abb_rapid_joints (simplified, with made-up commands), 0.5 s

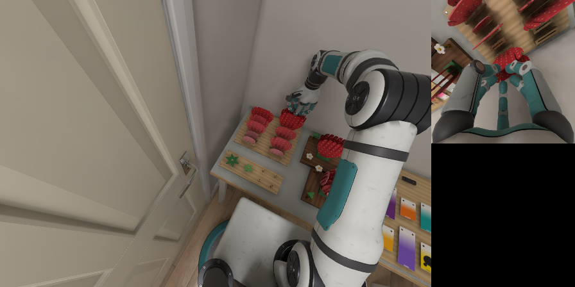R joints -14 43 78 0 59 15, 678 155 169, 0 -1 -100, 100 -1 0, 26, tips 0 -21 147, 20 -7 147, 12 17 147, -12 17 146, -19 -6 147. Torso joints 710. Base. Camera 2 220 831, 44 24 -87, 48 -88 0
MoveAbsJ [-14.1,43.2,78.3,-0.2,58.7,14.7], v10, fine, tool0;
g_MoveTo 25.7;
Set_thumb [0.0,-20.8,146.7];
Set_index [19.6,-6.6,147.1];
Set_middle [12.2,17.0,147.0];
Set_ring [-12.2,16.8,146.1];
Set_little [-19.0,-6.2,146.9];
Set_torso [710.1];
Set_base [0.0,0.0,0.0];

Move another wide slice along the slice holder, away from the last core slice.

MoveAbsJ [-13.7,44.8,79.4,0.5,55.3,13.9], v60, fine, tool0;
g_MoveTo 26.1;
Set_thumb [0.0,-20.2,146.3];
Set_index [19.2,-5.9,147.1];
Set_middle [11.5,17.7,147.2];
Set_ring [-12.3,16.9,146.1];
Set_little [-18.9,-6.2,147.0];
